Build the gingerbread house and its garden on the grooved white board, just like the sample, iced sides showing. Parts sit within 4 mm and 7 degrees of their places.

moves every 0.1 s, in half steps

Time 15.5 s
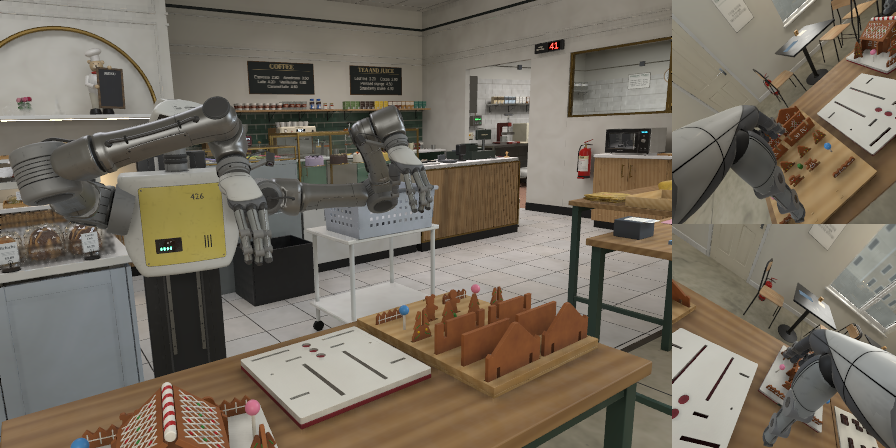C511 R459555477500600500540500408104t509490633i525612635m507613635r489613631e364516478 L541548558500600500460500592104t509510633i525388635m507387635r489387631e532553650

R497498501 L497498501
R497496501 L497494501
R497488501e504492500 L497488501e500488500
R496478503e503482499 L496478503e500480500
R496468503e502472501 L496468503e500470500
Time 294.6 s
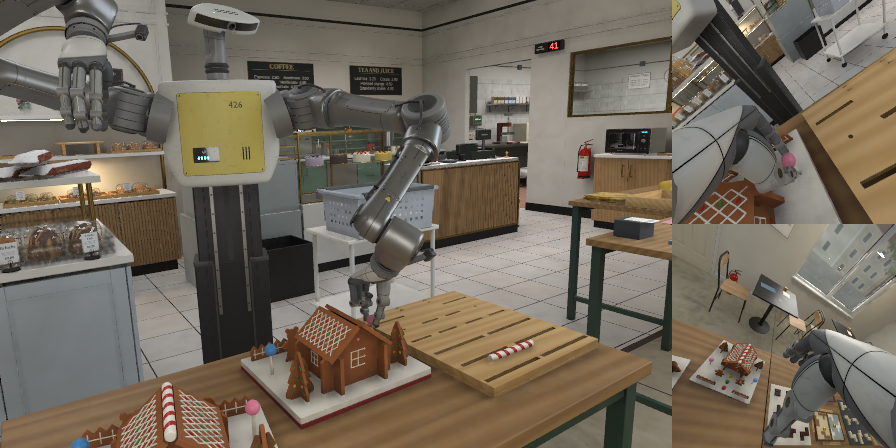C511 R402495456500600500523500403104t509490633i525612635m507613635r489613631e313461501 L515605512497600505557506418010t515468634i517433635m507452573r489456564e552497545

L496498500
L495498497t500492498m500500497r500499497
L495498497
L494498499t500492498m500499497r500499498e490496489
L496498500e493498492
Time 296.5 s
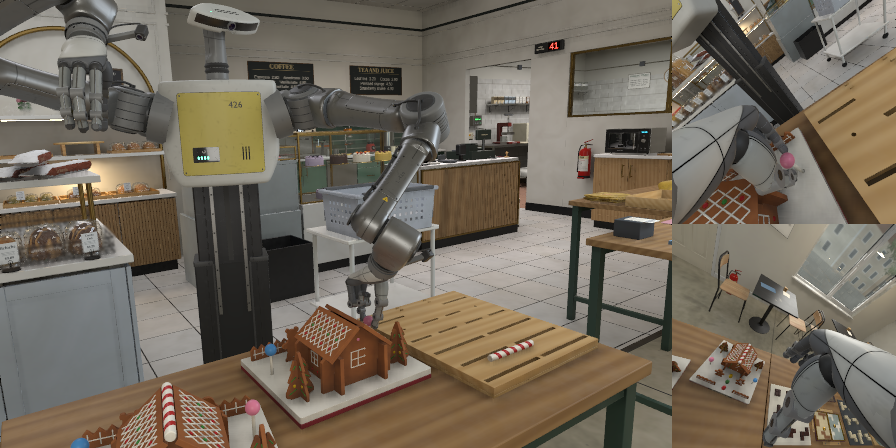C511 R402495456500600500523500403104t509490633i525612635m507613635r489613631e313461501 L514605512497600505557506418016t515472634i516427636m507452572r489456564e551497544

Lt500502500i500498500m499500503r500501506
Lm500500502r500500505
Lm500500502
Lt500502500i500498500m500500502
Lm500500502
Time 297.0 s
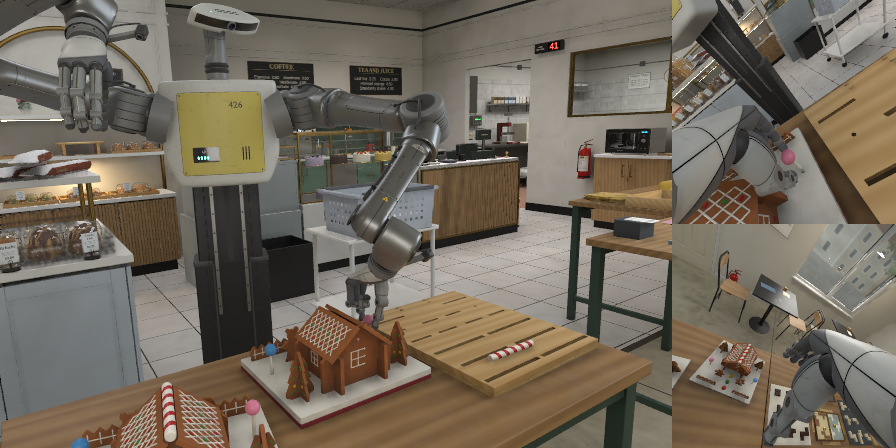C511 R402495456500600500523500403104t509490633i525612635m507613635r489613631e313461501 L514605512497600505557506418019t515474634i517425636m507452576r489457571e551496544

Lm500500502
Lm500500502
L499492502m500500502
L499484502m500500502
L502470501m500500502
L502454501
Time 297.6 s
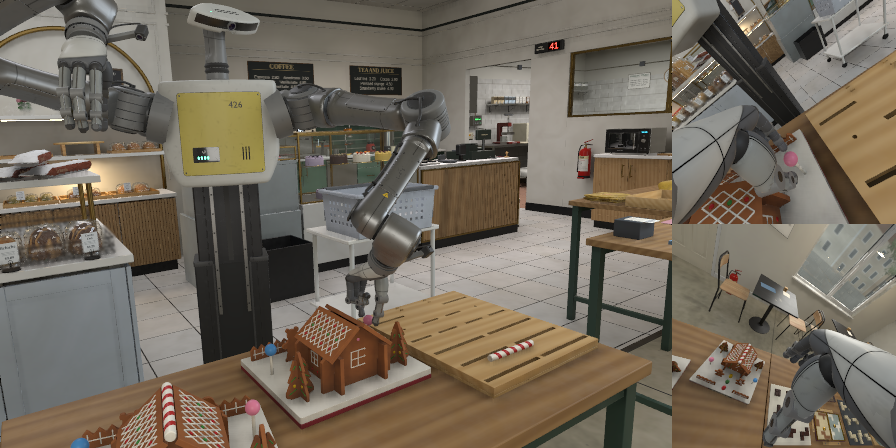C511 R402495456500600500523500403104t509490633i525612635m507613635r489613631e313461501 L514602511497600505557506418021t514475634i517423636m507453579r489457571e552494545

L512448497
L534454494e509472509
L544466490e505480504
L542480491
L529490494500500500500
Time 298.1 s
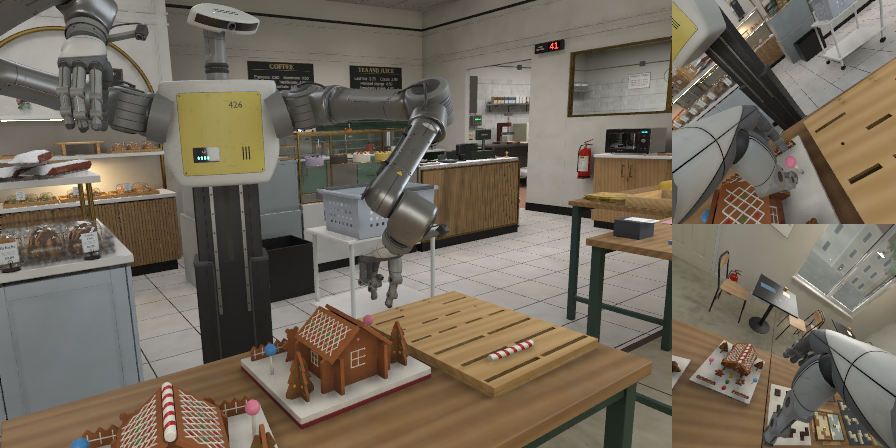C511 R402495456500600500523500403104t509490633i525612635m507613635r489613631e313461501 L522592509497600504557506418021t514475634i517423636m507453580r489457571e554488548

hold
hold
hold
Lt500501500i500498500
Lt498508502i499490502
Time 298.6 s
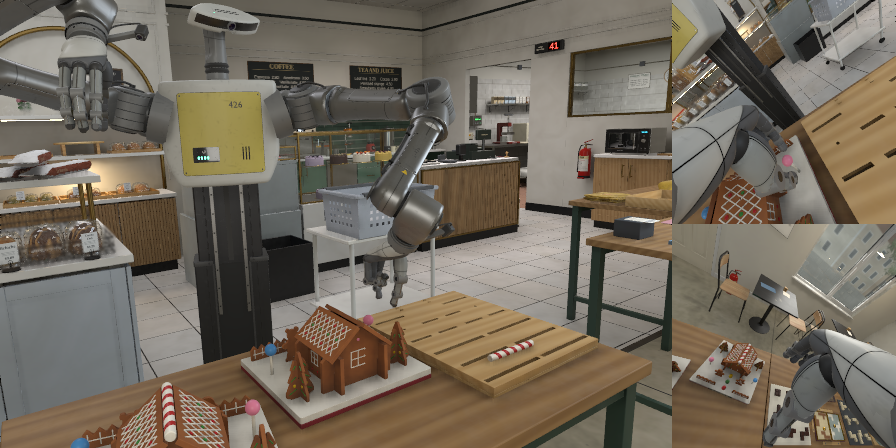C511 R402495456500600500523500403104t509490633i525612635m507613635r489613631e313461501 L524592509497600504557505418022t514475634i517423636m507453580r489457571e555488548

Lt496521502i499478501
Lt496526500i500471498
Lt496525497i500476497
hold
Lt499508498
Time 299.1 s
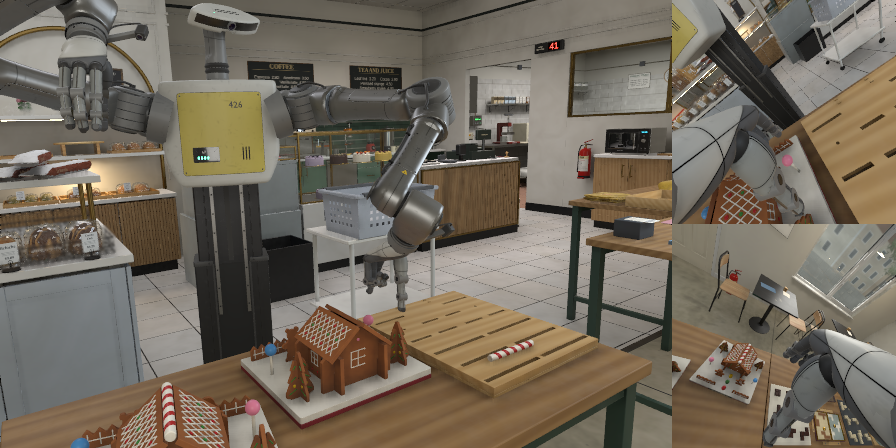C511 R402495456500600500523500403104t509490633i525612635m507613635r489613631e313461501 L524592509497600504557505418071t509507634i516389634m507453580r489457571e555488548

hold
hold
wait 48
L501496503t500499501i500502501
L502486501500498500500t501493501i500508501
L506474501500496500500t501490501i500512501
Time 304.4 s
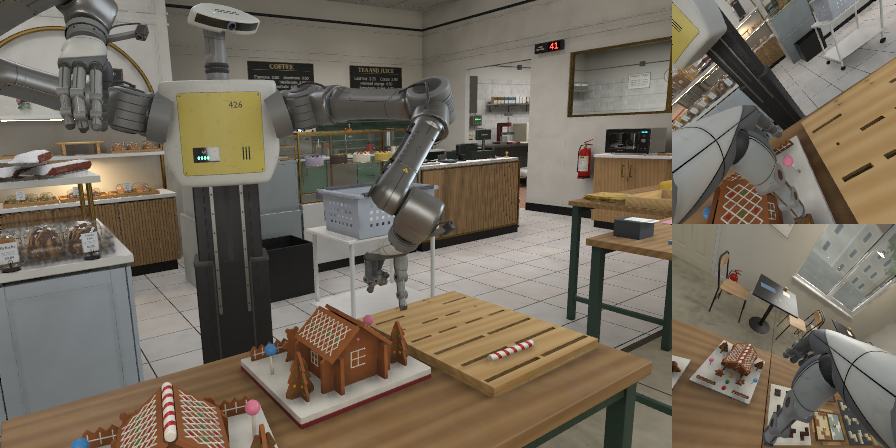C511 R402495456500600500523500403104t509490633i525612635m507613635r489613631e313461501 L524590509497600504558506419068t509507634i516394635m507453580r489457571e555487548

L526466497501484498500t501490500i500512500
L545466493502470496500t501494500i500510499
L560478490505452494500i500510495e514492518
L564490490508436493500t500498498i500510492e516498518
L562498491508428493500t501494499i500510490e518504524
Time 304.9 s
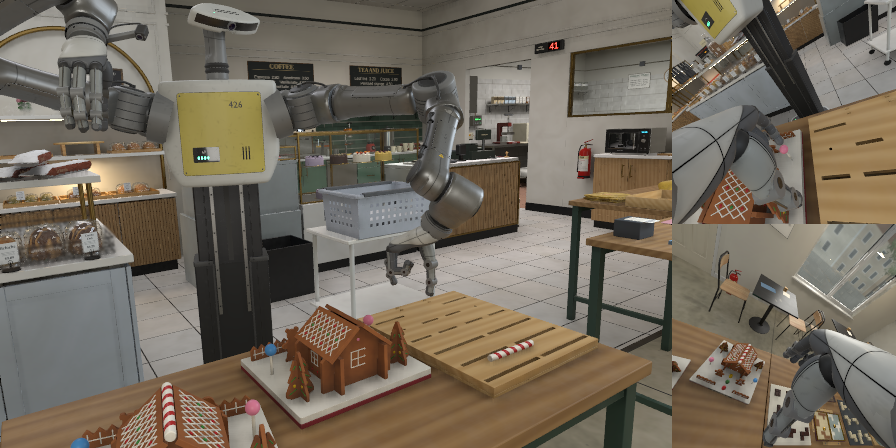C511 R402495456500600500523500403104t509490633i525612635m507613635r489613631e313461501 L538584506499600508586505449048t511497634i516413629m507453580r489457571e559484554

L555504491507426494500t502491496i501509493e516506523
L553506491509426495500t502490493i501509497
L553506491510426498500t502490490i501510499
L552508493510426498500t502490492i500505500e520526538
L552510493509426500500t502490496i501505500e522534548
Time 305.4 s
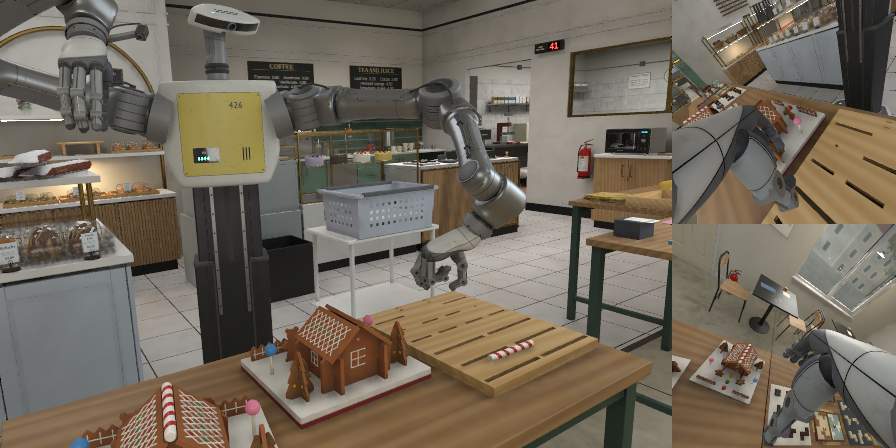C511 R402495456500600500523500403104t509490633i525612635m507613635r489613631e313461501 L552587504494599516599503516025t515480623i517426624m507453580r489457571e564486563

L552512493509426500500t501492499e522538552
L554514494508426502500t501494500e518534546
L552516493507426503500t501495500i500501500e516536545
L551512491506426505500t501496500e514528546
L549516494506426505500t500498499i500502499e513526544
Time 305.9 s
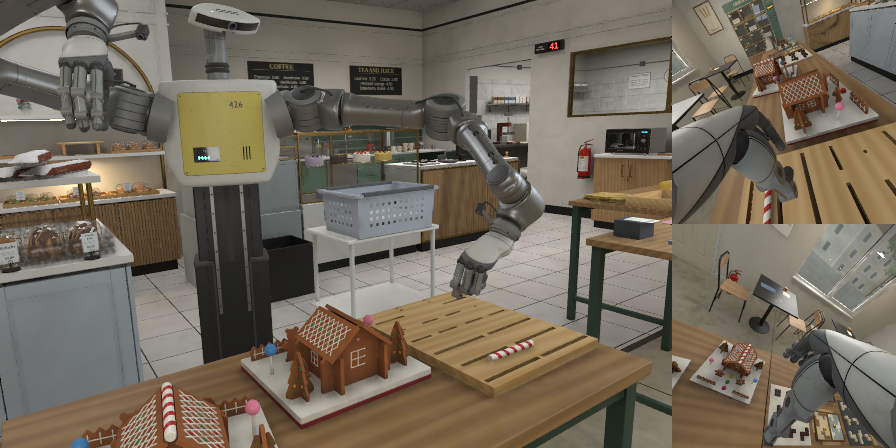C511 R402495456500600500523500403104t509490633i525612635m507613635r489613631e313461501 L566591501479597516566502575015t516471622i518429624m507453580r489457571e569494576

L549518494506426507500t500496498i500505498m500500497r500500498e510524544
L549518494505426509500t500499500i499500500m500501500r500500501e508524544
L548520496503424508500i500498501m500500501r500500501e509518537
L546522495503424508500e506506529
L545524494500426509500e504506520
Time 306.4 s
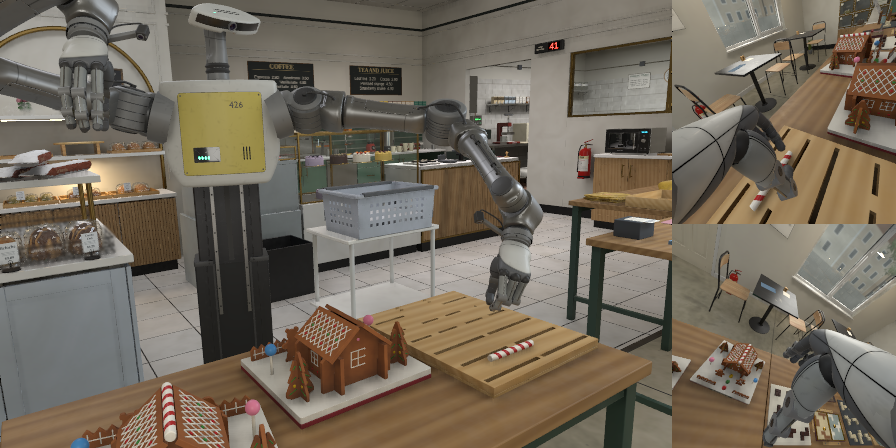C511 R403495457500600500523500403104t509490633i525612635m507613635r489613631e313461501 L580596499465594501503500600014t516470622i518429624m507453580r489457571e572498587

L545528493498426508500e502506510
L545536493498428508500
L539546487497440507500
L531556486496454505500
L512550488497472501500
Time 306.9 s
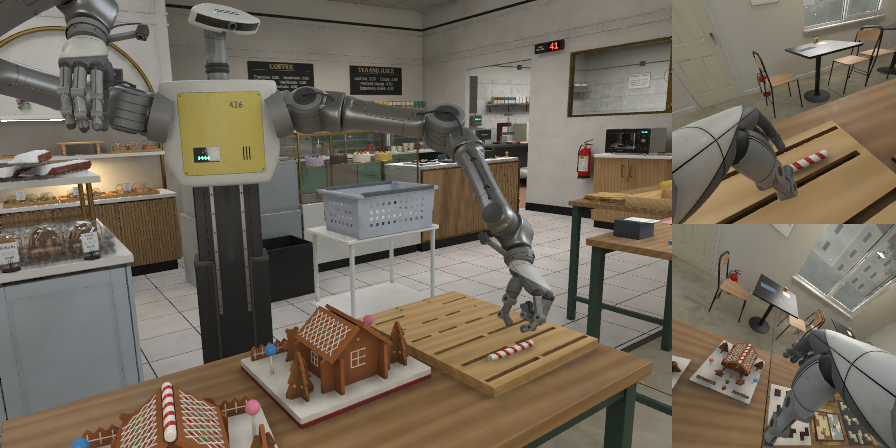C511 R402495456500600500523500403104t509490633i525612635m507613635r489613631e313461501 L591608495463590479450500587014t516470622i518429624m507453580r489457571e571502586

L495536491
L490522493501498498500
L492512498
L494504499
hold
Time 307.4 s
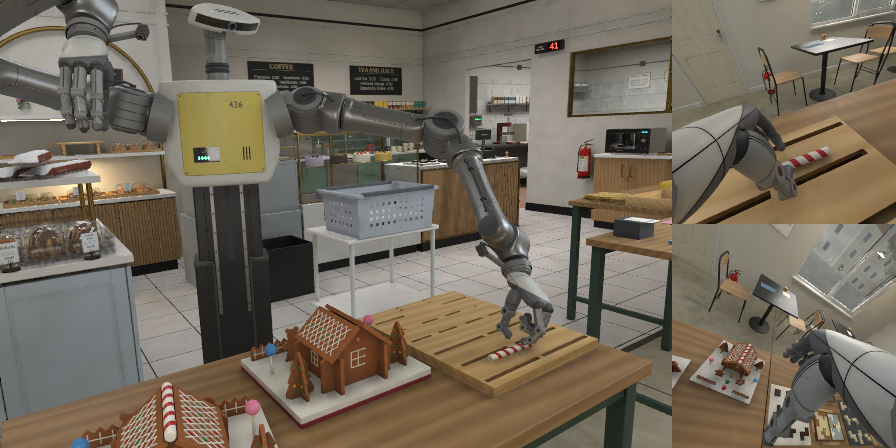C511 R402495456500600500523500403104t509490633i525612635m507613635r489613631e313461501 L590613494464591478448500586014t516470622i518429624m507453580r489457571e569506582

hold
hold
hold
L495496502
hold
hold
L497496501
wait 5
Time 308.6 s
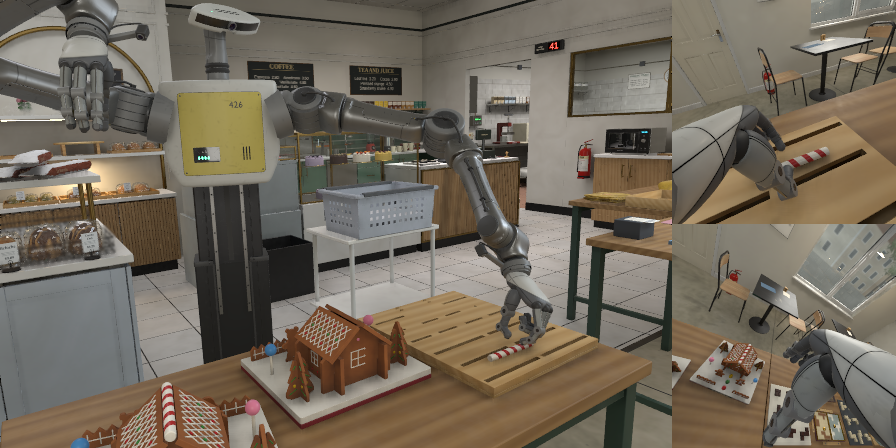C511 R402495456500600500523500403104t509490633i525612635m507613635r489613631e313461501 L590613494464591479448500586014t516470622i518429624m507453580r489457571e569505582

L496504500
L492512498
L490518498
L488518497
L490516498
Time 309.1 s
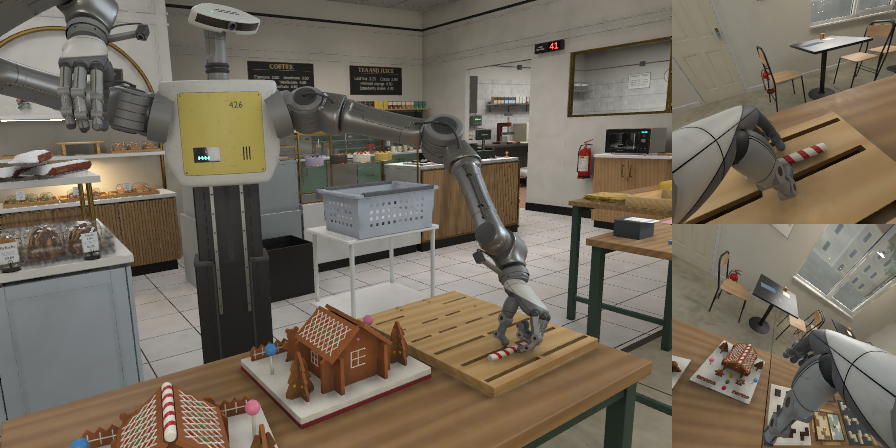C511 R402495456500600500523500403104t509490633i525612635m507613635r489613631e313461501 L588617493464591479449500586014t516470622i518429624m507453580r489457571e568509581

L494510499t500498500i500502500
Lt501495500i500505500
L496498500t501495500i500505500
Lt501495500i501505500
Lt501495500i501505500
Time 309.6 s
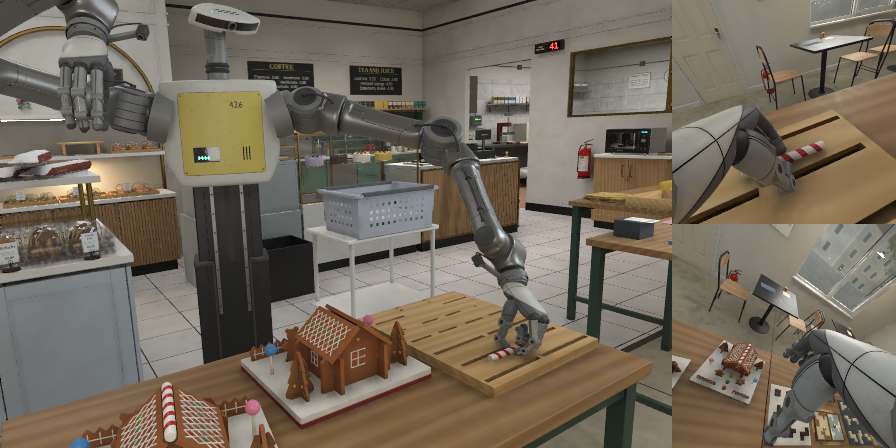C511 R402495456500600500523500403104t509490633i525612635m507613635r489613631e313461501 L588619493464591479448500586005t517464622i519434624m507453580r489457571e568510580

Lt501495500i501505500
Lt501495500i500505500
Lt500498499i500502498m500500499
Lt500495498i500505497m500500497r500500497
Lt500496498i501505497m500500496
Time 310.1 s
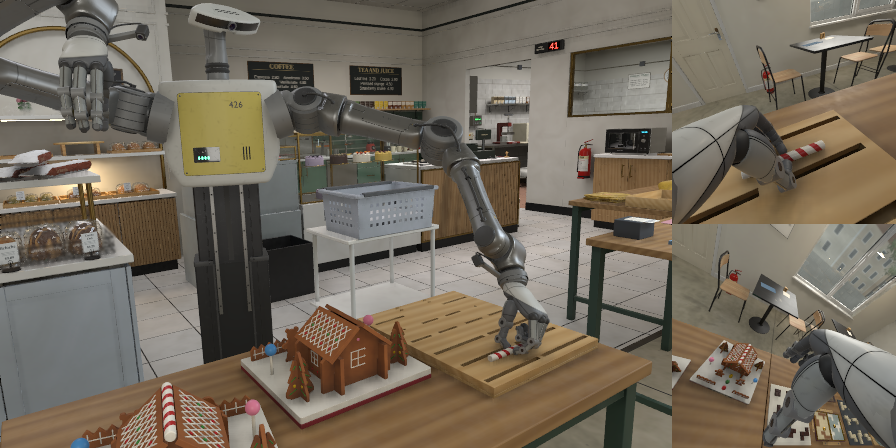C511 R402495456500600500523500403104t509490633i525612635m507613635r489613631e313461501 L587619492464591479449500586001t518462622i519437624m507453578r489457570e568510580

Lt500495498r500500497
Lt500495498i501505498m500500497r500500497
Lm500500497r500500497
Lt500495499m500500497r500500497
Lt500495499m500500497r500499497
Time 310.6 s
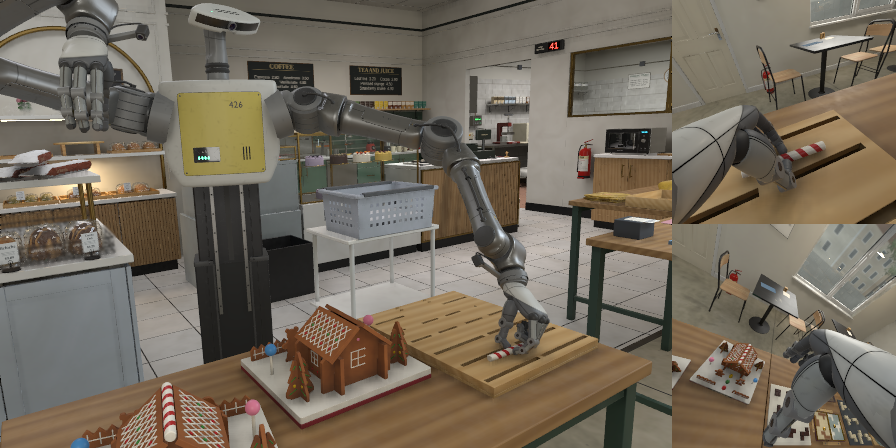C511 R402495456500600500523500403104t509490633i525612635m507613635r489613631e313461501 L587619492464591479448500586001t518462622i519437624m507453573r489456565e568510580

L497494501
L497484501t500495498m500500497r500499498
L495472502
L483454499498504499500t500495498m500499498r500499499
L466440497498510499500
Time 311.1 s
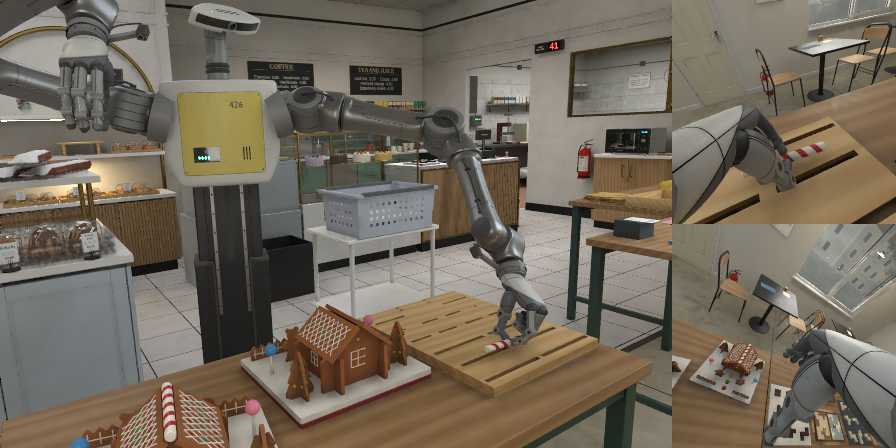C511 R403495456500600500523500403104t509490633i525612635m507613635r489613631e313461501 L585612492464591478450501587001t518461622i519437623m507452570r489455562e569504580

L435430492500524500500
L409424486502542501500
L393428483502558501500
L385432481500568500500
L381440480500572500500e495510487
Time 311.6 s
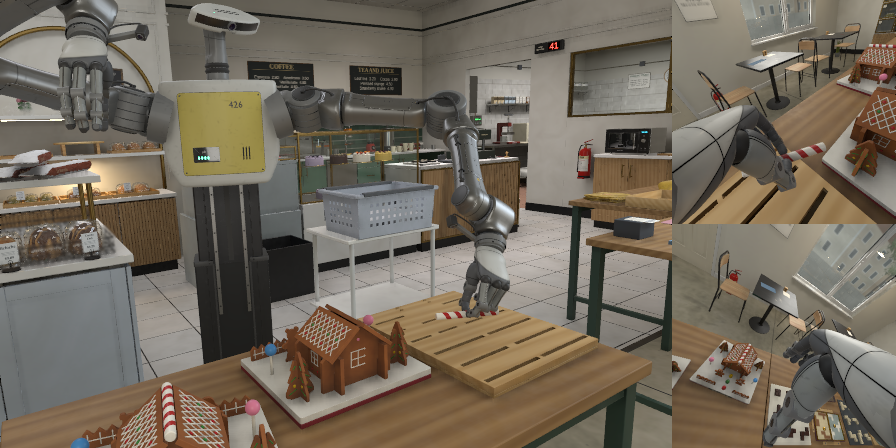C511 R402495456500600500523500403104t509490633i525612635m507613635r489613631e313461501 L560594489459591497494500600001t518461622i519437623m507452569r489455562e571493582

L380444479501572503500e488510468
L373448478501574503500e483516452
L371452479499574502500e477518441
L369454478500574500500e469518426
L369460478502572501500e458518410
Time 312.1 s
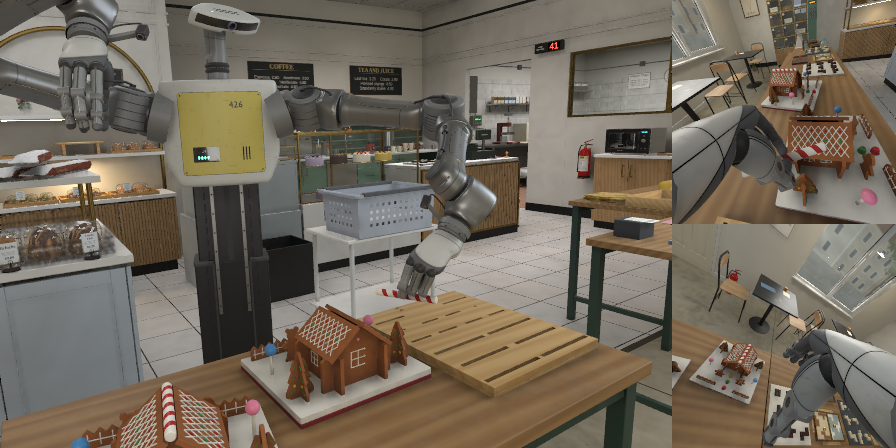C511 R402495456500600500523500403104t509490633i525612635m507613635r489613631e313461501 L528582484466591523556500583001t518461622i519438623m507452569r489455562e567495570

L368470480502566501500e450520404
L370478481501558503500e445522410
L386496484499542502500e448524423
L412514490500524500500
L448526498500510500500
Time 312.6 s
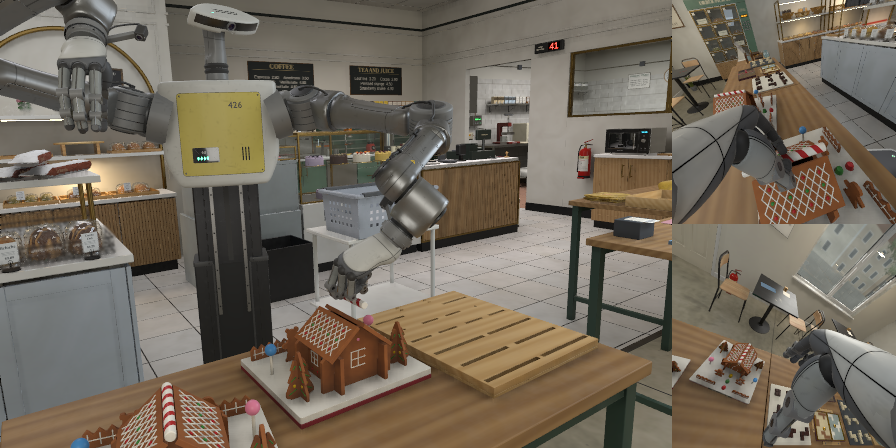C511 R402495456500600501523501403104t509490633i525612635m507613635r489613631e313461501 L501581480477591535583500556001t518461622i519438623m507452569r489455562e555499551

L478526501500504500500
L496522503
L502512501
L499506502
hold
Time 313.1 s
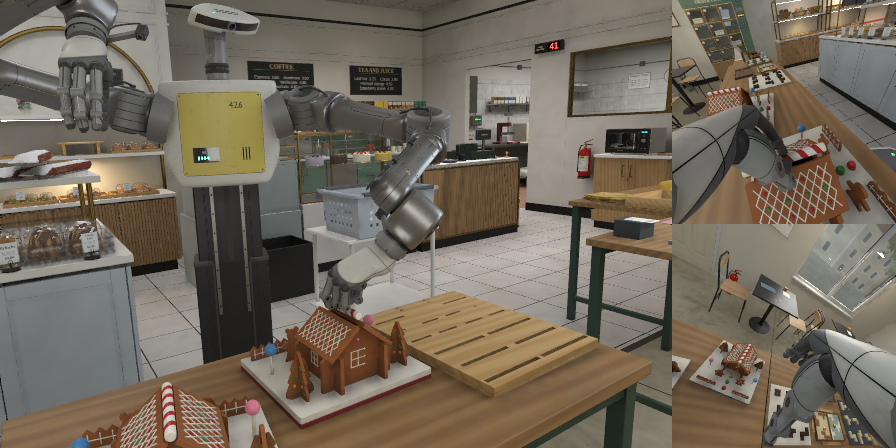C511 R402495456500600500523500403104t509490633i525612635m507613635r489613631e313461501 L499586479478591536584500554001t518461622i519438623m507452569r489455562e553503549

hold
Lt500495499
Lt500495499
Lt500495498
L501498503t500496498
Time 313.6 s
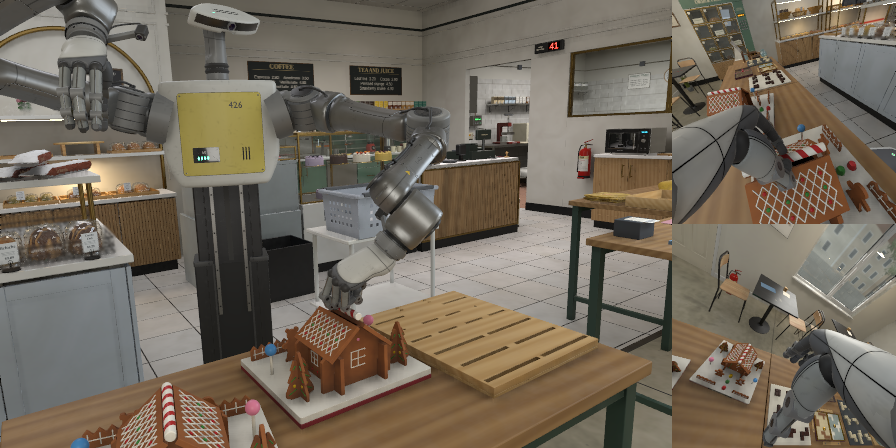C511 R402495456500600500523500403104t509490633i525612635m507613635r489613631e313461501 L499586479478591536584500554000t518461622i519437623m507452569r489455562e553503549

L503498504t500496498
Lt500496498
Lt500495499
L498498504t500495499
Lt500495499
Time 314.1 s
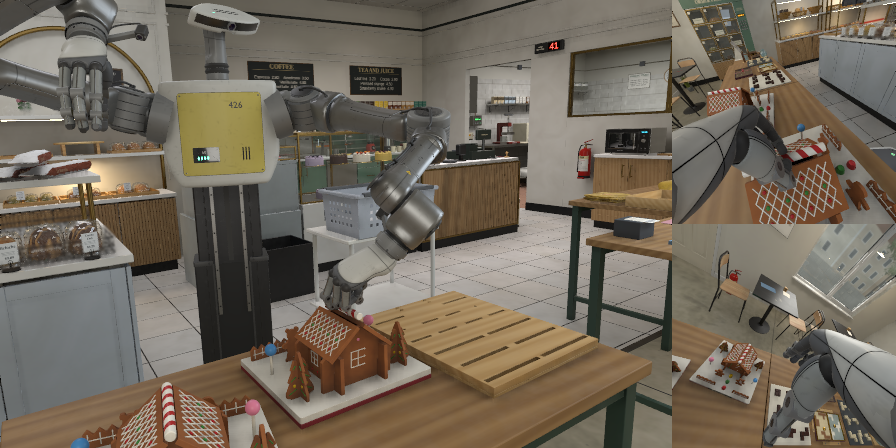C511 R402495456500600500523500403104t509490633i525612635m507613635r489613631e313461501 L499586479478591536584500554000t518461622i519437623m507452569r489455562e553503549

Lt499496498
Lt499496498
L499498502t499496498
Lt499495498
Lt499495499
Lt499495499
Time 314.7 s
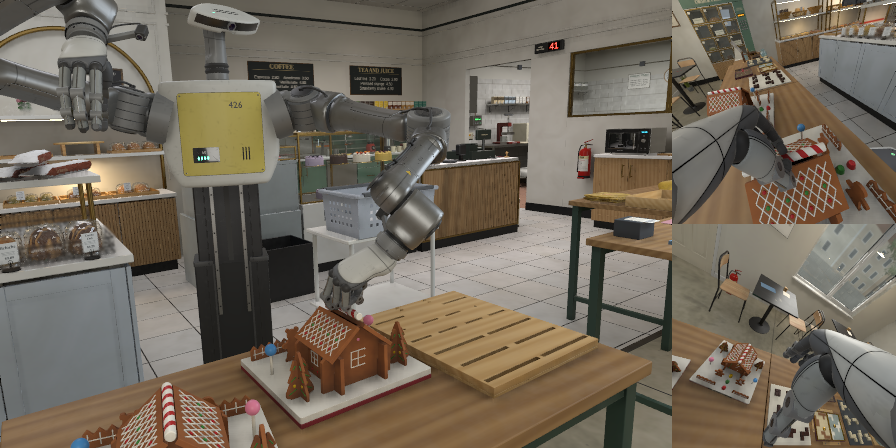C511 R402495456500600500523500403104t509490633i525612635m507613635r489613631e313461501 L499586479478591536584500554000t518461622i519438623m507452569r489455562e553503549

Lt499495498
L499502502502498501500t499496498
L497510501503496504500t499496498
L496514500503496504500t499496498
L497512501t499495498
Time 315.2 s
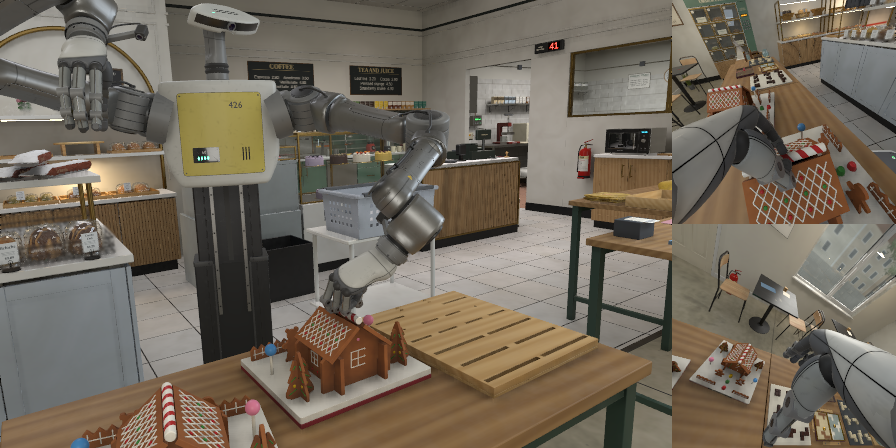C511 R402495456500600500523500403104t509490633i525612635m507613635r489613631e313461501 L498588479475590537583500556000t518461622i519438623m507452569r489455562e552505549

L499508502500498500500t499495499
L499506502t499495499
Lt499495499
Lt499495499
Lt499495498
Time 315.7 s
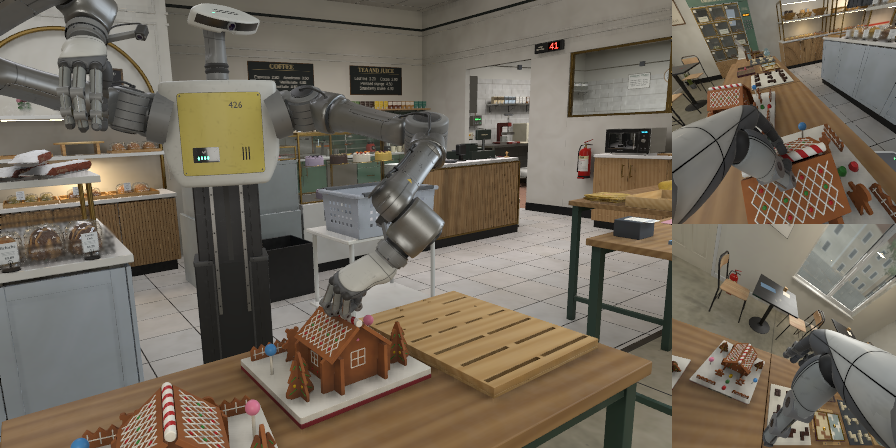C511 R402495456500600500523500403104t509490633i525612635m507613635r489613631e313461501 L498589479475590536582500557000t518461622i519438623m507452569r489455562e552506548

L500502504t499496498
Lt499495498
Lt499498499i500502499
Lt500500501i500500501
Li500499500
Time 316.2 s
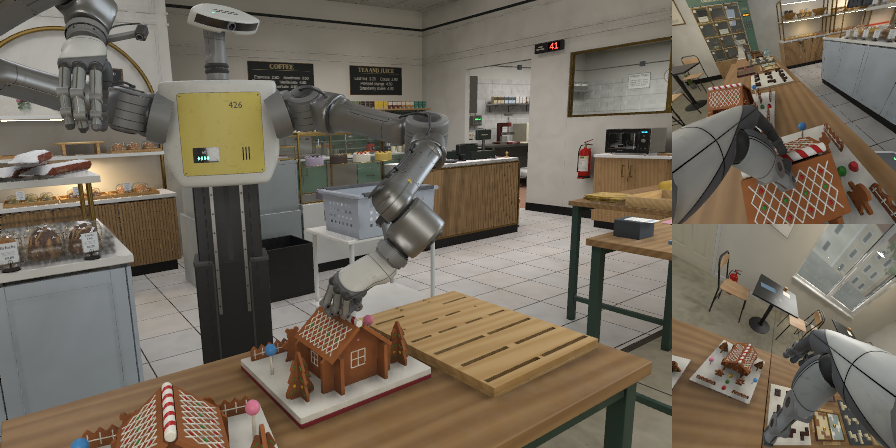C511 R402495456500600500523500403104t509490633i525612635m507613635r489613631e313461501 L498589479475590536582500557001t518461622i519438623m507452569r489455562e552506549

Lt500501500
Lt500502500i500498500
hold
Lt499507500i499495500m500500501
Lt498510501i499493500m500501505r500501504
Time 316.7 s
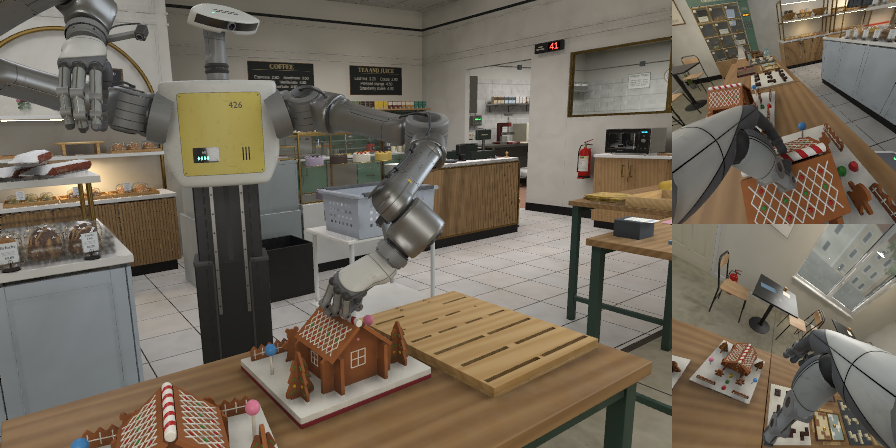C511 R402495456500600500523500403104t509490633i525612635m507613635r489613631e313461501 L498590479475590536582500557004t518463621i519434623m507452570r489455562e552506549

Lt498511501m500501508r500501506
Lt498509501m500501507r500501506
L502496501t499506501m500500505r500501505
L504486497t500499500
L506470492t500502500i499495500m499500502
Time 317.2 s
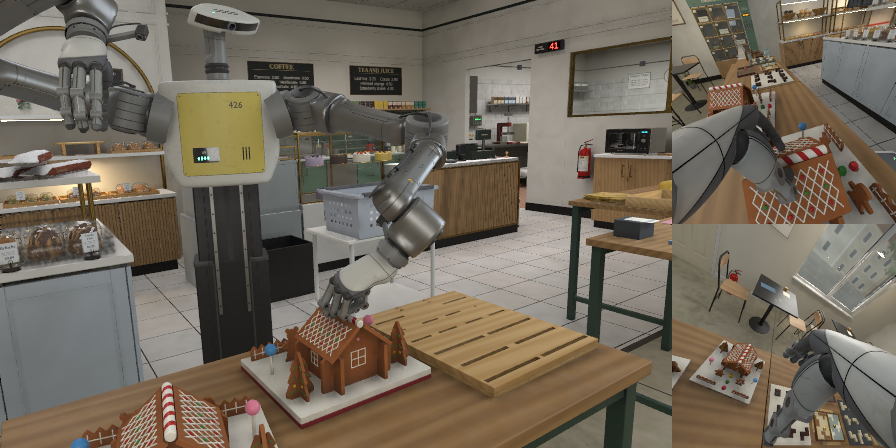C511 R402495456500600500523500403104t509490633i525612635m507613635r489613631e313461501 L499589479475590537582500557017t516474622i518429623m507453579r490456570e552506549

L509456486496500498500t499505500i499492500r500500501e498476490
L504438495490500493500t498509501i498489501m500500501e513452501
L491420520482500487500t498510504i499489504
L477412540482500487500t498511507i500489507
L472412546t497513509i500490509
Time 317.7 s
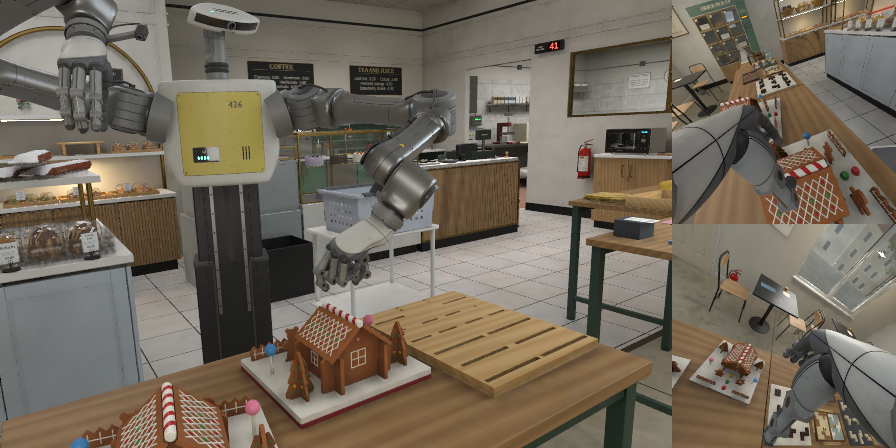C511 R402495456500600501523501403104t509490633i525612635m507613635r489613631e313461501 L498572480482595527582500557036t513485626i516413628m507453580r489456571e559491554

L477428540t498509507i500491507
L484450525t498511504i500490504e507468510
L491472514t498510501i500490501
L495488506t498510500i500491501
L498496504t498509499i500493500
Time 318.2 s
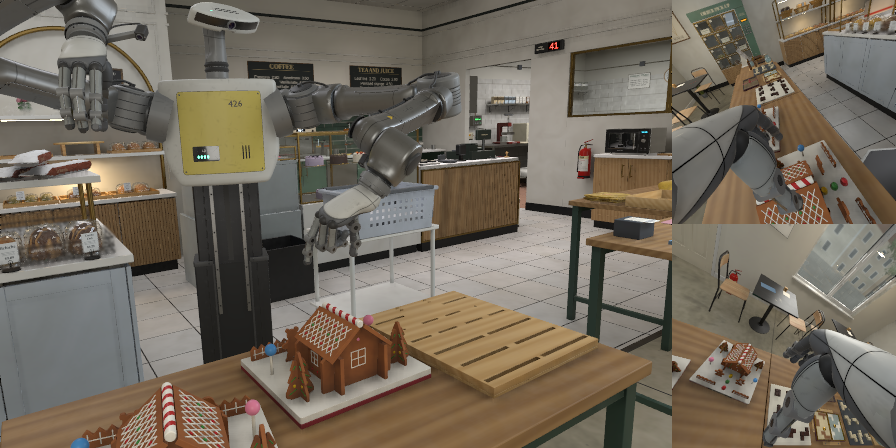C511 R402495456500600501523501403104t509490633i525612635m507613635r489613631e313461501 L494561486482595526582500557062t510502634i516395635m507453580r489456571e562482559

Lt499507499i500493499
Lt499505500
hold
hold
hold
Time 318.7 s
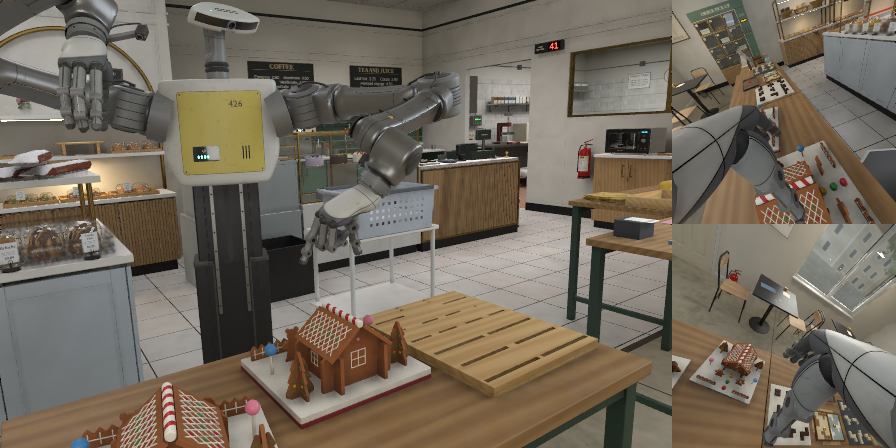C511 R402495456500600500523500403104t509490633i525612635m507613635r489613631e313461501 L494560486482595526582500557074t509510633i516388634m507453580r489456571e562482559

hold
hold
hold
hold
hold
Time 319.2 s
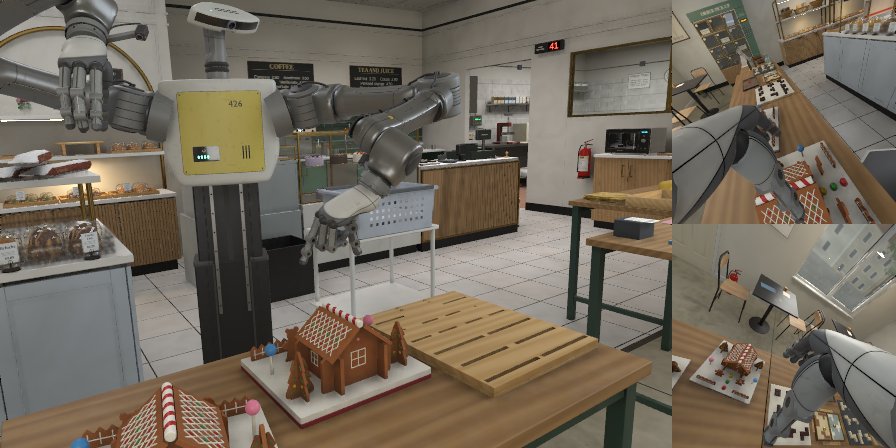C511 R402495456500600500523500403104t509490633i525612635m507613635r489613631e313461501 L494560486482595526582500557074t509510633i516388634m507453580r489456571e562483559

hold
hold
hold
hold
hold
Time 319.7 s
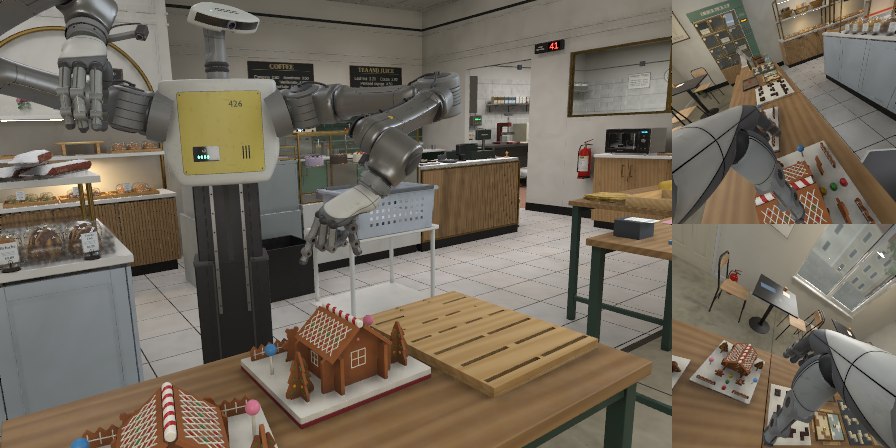C511 R402495456500600500523500403104t509490633i525612635m507613635r489613631e313461501 L494560486482595526582500557074t509510633i516388634m507453580r489456571e562483559

done
